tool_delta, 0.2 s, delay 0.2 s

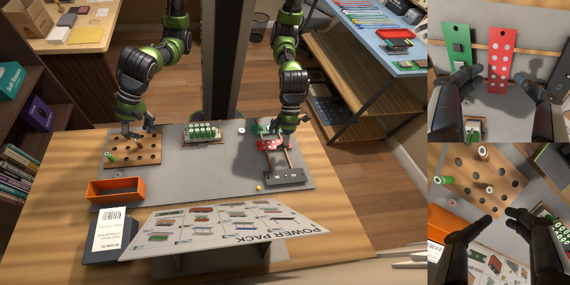R -227 542 391, 2 100 1, 65 -2 76, 22, tips 0 -20 145, 12 19 146, -12 19 147. L 272 626 430, -1 100 2, 12 2 -99, 52, tips 0 35 146, 12 -34 147, -12 -34 147. Base. Camera 688, 3 84 55, 100 -3 0

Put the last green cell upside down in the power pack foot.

R556401503502501502499t500500500i500500500m500500499 L500500500500500500499t500501500i500499500m500499500 B500500500
